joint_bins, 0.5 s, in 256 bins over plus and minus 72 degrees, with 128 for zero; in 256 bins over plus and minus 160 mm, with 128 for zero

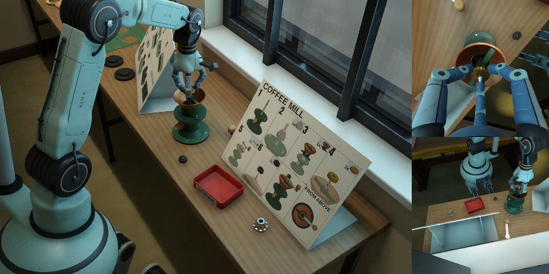R joints -5 12 96 -1 61 -158, 462 41 186, 0 0 -100, -96 28 0, 29, tips 0 -23 146, 19 12 146, -19 11 146. Torso joints 155. Camera -315 -752 988, 54 50 -67, 68 -74 -1

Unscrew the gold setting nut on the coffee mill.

128 128 128 128 128 173 80 128 109 134 147 140 136 105 139 136 128
